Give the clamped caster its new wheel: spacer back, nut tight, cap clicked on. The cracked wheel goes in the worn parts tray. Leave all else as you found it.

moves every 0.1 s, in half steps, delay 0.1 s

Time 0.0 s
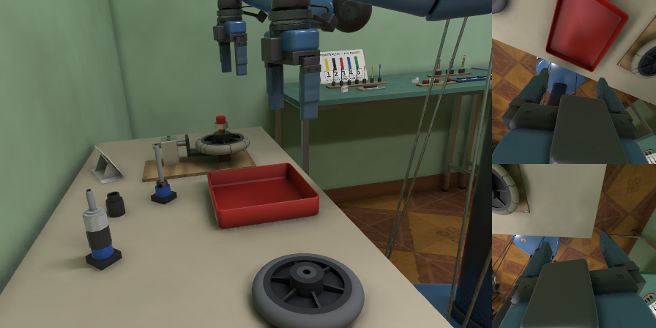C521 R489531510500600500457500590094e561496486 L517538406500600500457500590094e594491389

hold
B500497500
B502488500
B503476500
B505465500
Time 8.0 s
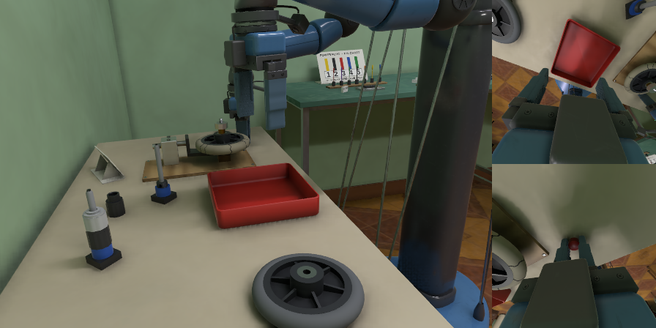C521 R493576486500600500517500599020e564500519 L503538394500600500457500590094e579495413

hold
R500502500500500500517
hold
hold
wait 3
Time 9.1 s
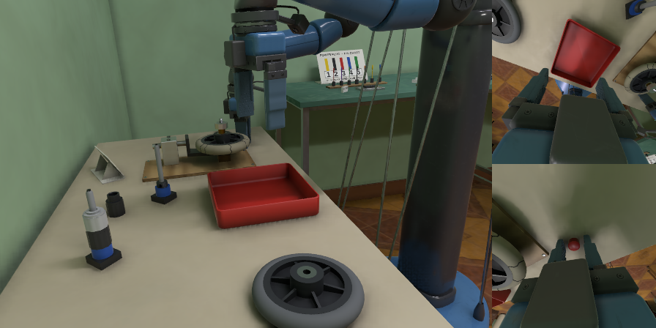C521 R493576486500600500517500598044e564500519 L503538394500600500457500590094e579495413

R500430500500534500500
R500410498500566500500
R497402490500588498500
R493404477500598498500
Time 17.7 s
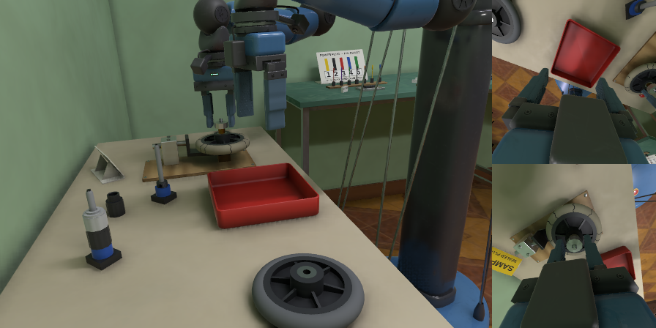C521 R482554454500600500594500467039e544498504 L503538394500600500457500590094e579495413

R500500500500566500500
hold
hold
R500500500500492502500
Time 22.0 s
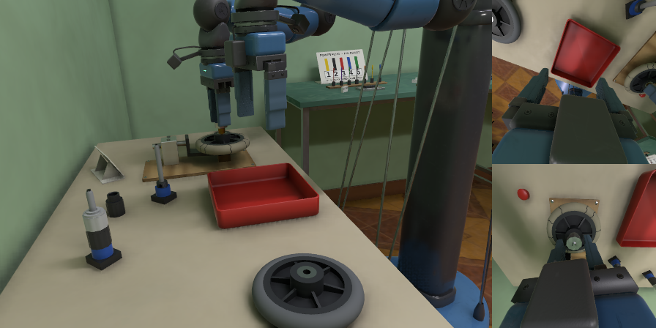C521 R482552454500600500540500408039e544498504 L503538394500600500457500590094e579495413

R500500500500594500500
R500500500500612500500
R502502500500614500500
R502502500500616500500
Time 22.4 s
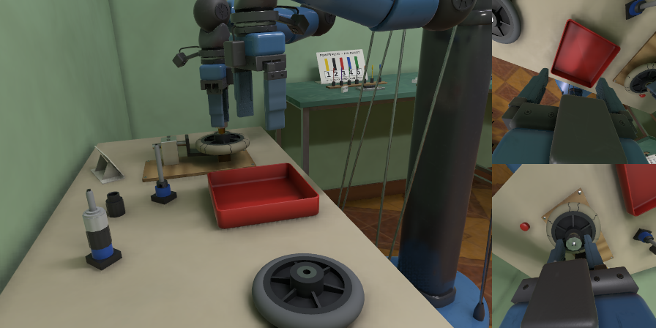C521 R482553454500600500472499404039e544498504 L503538394500600500457500590094e579495413

R500500500500616498500
R500500500500614498500
R500500500500614500500
R500500502502616500500
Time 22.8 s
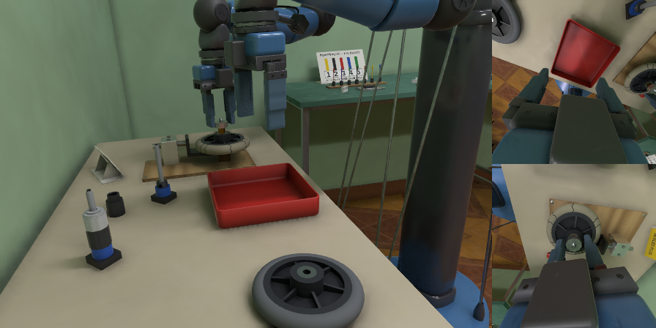C521 R482553454500600500404500471039e544498504 L503538394500600500457500590094e579495413

R500500502500616500500
R500500500500616500500
R502500500500616500500
R500500500500614500500
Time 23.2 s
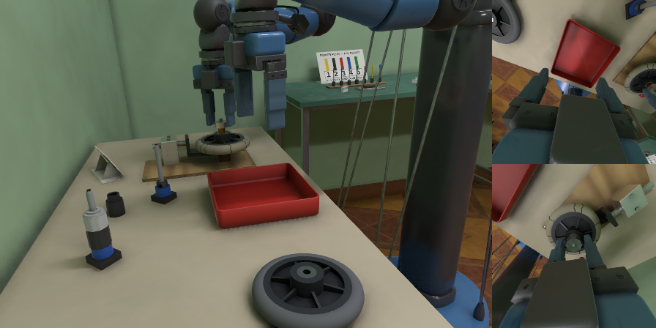C521 R482553454500600500418500557039e544498504 L503538394500600500457500590094e579495413

R500500500500614500500
R500500500500616500500
R500500500500616500500
R500500500500616500500
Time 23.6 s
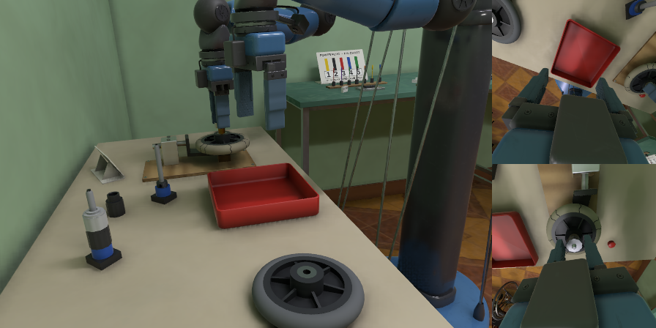C521 R482553454500600500491500600039e544498504 L503538394500600500457500590094e579495413

R502500500500616500500
R502500500500614500500
R500500500500614500500
R500500500500616500500
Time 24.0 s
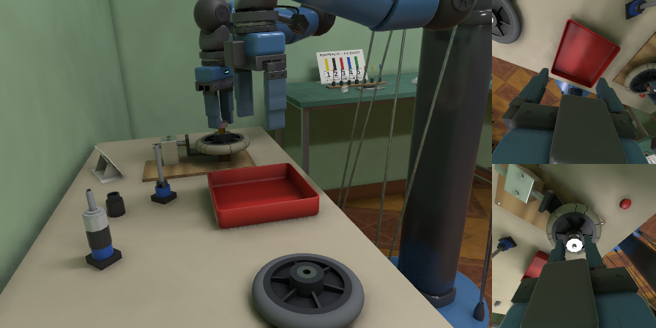C521 R482553454500600500572500570039e544498504 L503538394500600500457500590094e579495413

R500500500500616500500
R500500500500616500500
R500500500500616500500
R500500500500616502500
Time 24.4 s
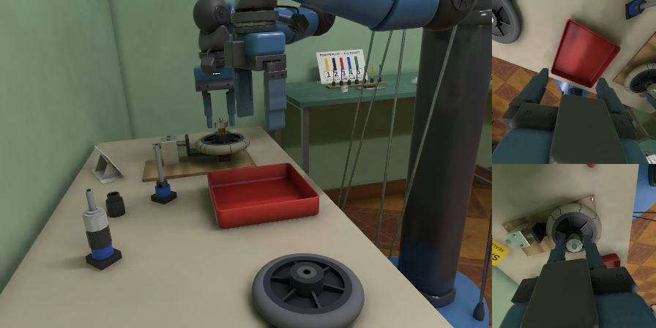C521 R482554454501600500599499488039e544498504 L503538394500600500457500590094e579495413

R500500500500606502461
R500500500500566500500
hold
R500500500500504500500
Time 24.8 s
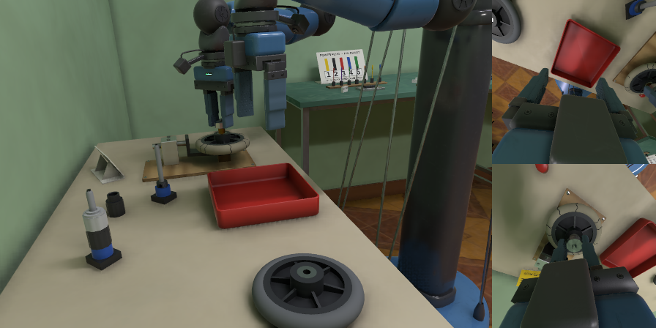C521 R482554454500600500581500441028e544498504 L503538394500600500457500590094e579495413

R500500500500492500500
R500498500500450500500
R500498500500406500500
R500498500500388500500
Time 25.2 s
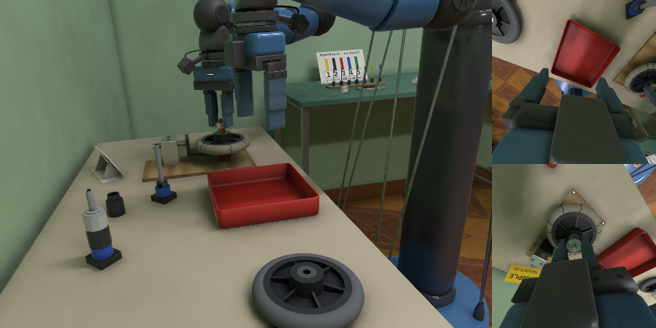C521 R482554454500600500597500474028e544498504 L503538394500600500457500590094e579495413

R500498502500386500500
R500498502500384500500
R500498500500384500500
R498498500500386500500
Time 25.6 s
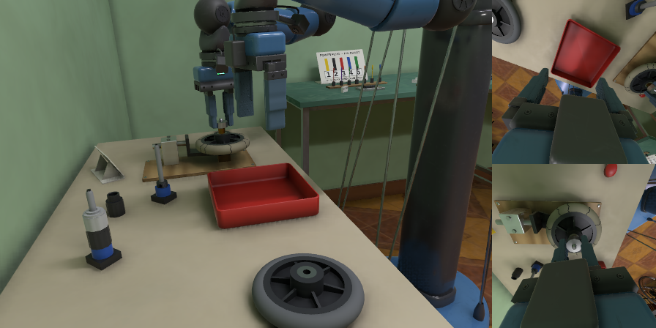C521 R482554454500600500581500558028e544498504 L503538394500600500457500590094e579495413

R498498500500386500500
R498498500500384500500
R498498500500384500500
R498498500500384500500
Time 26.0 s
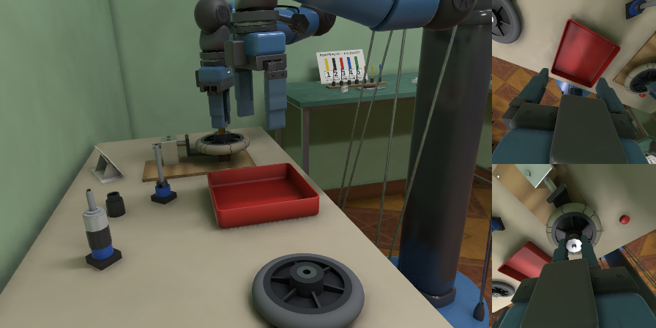C521 R482554454500600500507500600028e544498504 L503538394500600500457500590094e579495413

R498498500500384500500
R498498500500386500500
R498498500500386500500
R498498500500384500500
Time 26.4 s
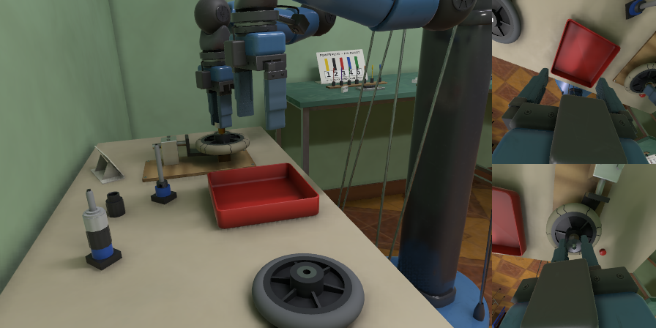C521 R482554454500600500427500568028e544498504 L503538394500600500457500590094e579495413

R498498498500384500500
R498498498500384500500
R500498498500384500500
R500498498500384500500
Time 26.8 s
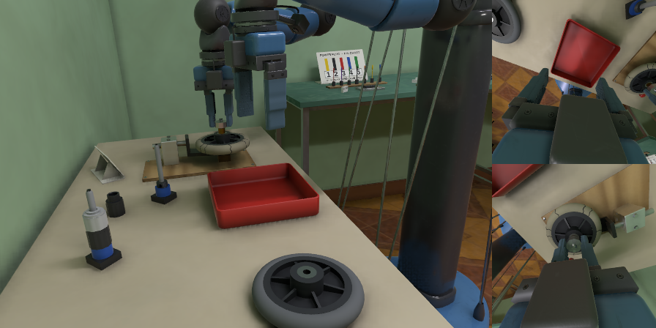C521 R482553454500600500401500486028e544498504 L503538394500600500457500590094e579495413

R500498498500384500500
R500498498500386500500
R500496500500386500500
R500494500500384500500
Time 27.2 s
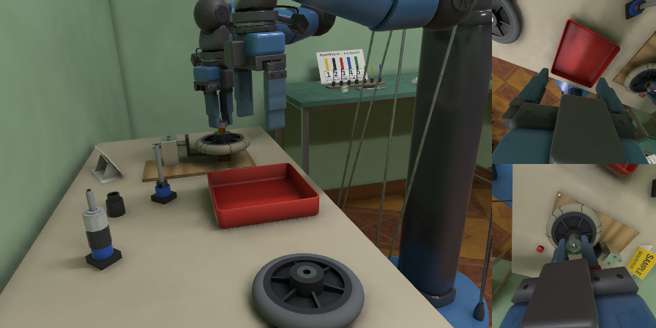C521 R482553454500600500448500415028e544498504 L503538394500600500457500590094e579495413

R500492500500384500500
R500492500500384500500
R500490500500392500500
R500490500500434500500
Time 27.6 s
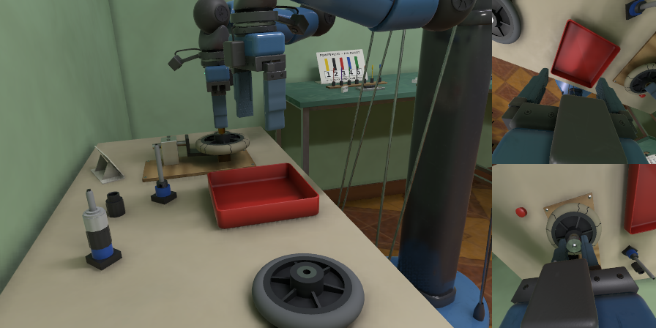C521 R482553454500600500531500405028e544498504 L502538394500600500457500590094e579495413

R500490500500478500500
hold
hold
R500490500500500500511
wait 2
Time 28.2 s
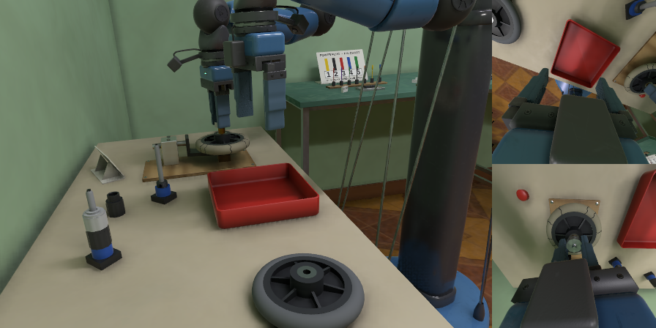C521 R482553454500600500540500408028e544498504 L502538394500600500457500590094e579495413

hold
hold
hold
R502502502500526500500
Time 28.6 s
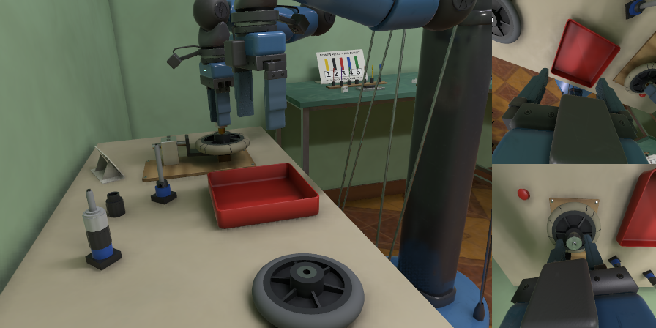C521 R482552454500600500540500408039e544498504 L503538394500600500457500590094e579495413

R502502500500574500500
R502500500500604500500
R500500500500612500500
R500500502500616500500
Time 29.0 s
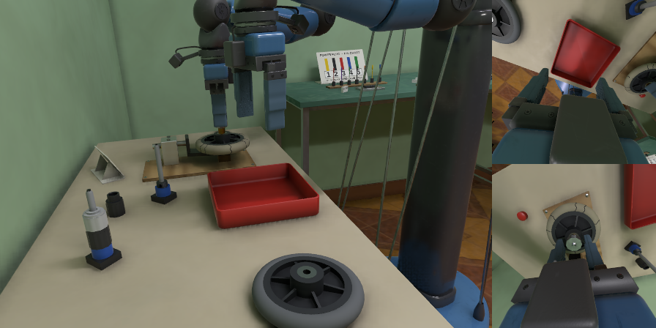C521 R482552454500600500483500401039e544498504 L503538394500600500457500590094e579495413

R500500500500616500500
R500500500500616500500
R500500500500616500500
R500500500500616500500
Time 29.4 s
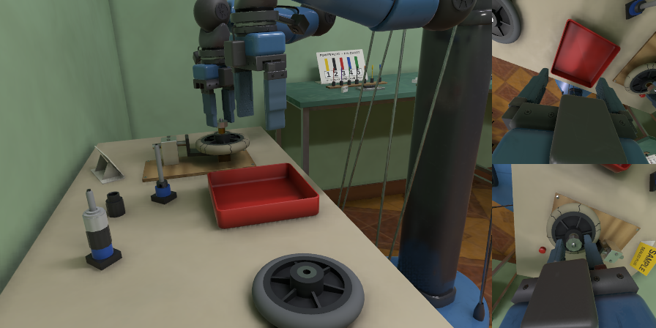C521 R482552454500600500413499451039e544498504 L503538394500600500457500590094e579495413

R502500500500614500500
R502500500500614498500
R500500500500616498500
R500500500500616500500
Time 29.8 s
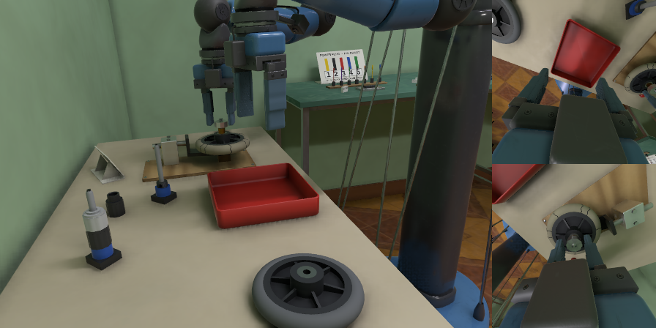C521 R482553454500600500407500537039e544498504 L503538394500600500457500590094e579495413

R500500500500616500500
R500500500500614500500
R500500500500616500500
R500500500500616500500
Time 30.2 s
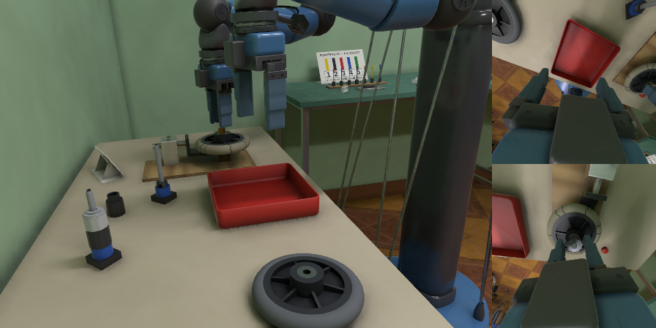C521 R482553454500600500470500595039e544498504 L503538394500600500457500590094e579495413

R500500502500614500500
R500500502500614500500
R500502500500616500500
R500502500500616500500
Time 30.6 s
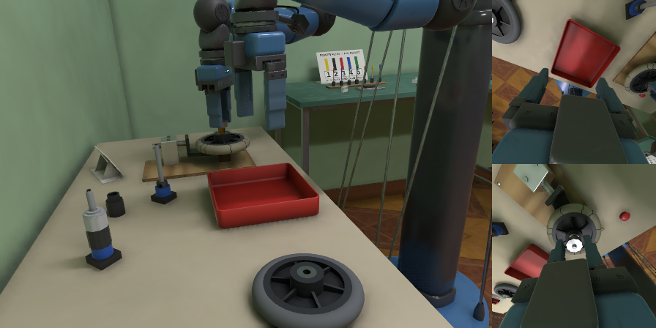C521 R482553454500600500554500584039e544498504 L503538394500600500457500590094e579495413

R502500500500616500500
R502500500500616500500
R500500500500614500500
R500500500500614500500
